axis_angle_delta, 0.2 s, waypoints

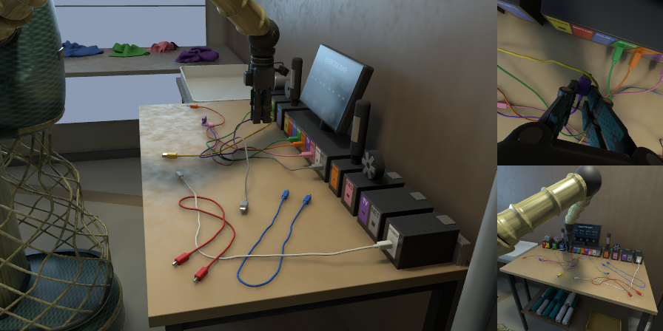R 774 -181 96, 0 0 -100, 8 -100 0, 19. Base. Camera 564 -1401 523, 13 89 -43, 99 -13 2

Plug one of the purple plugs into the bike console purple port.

position: 1.5 -5.1 0.1; rotation: -0.99 0.08 -0.09 0.2; gripper: 0.0
base: 0.0 0.0 0.0
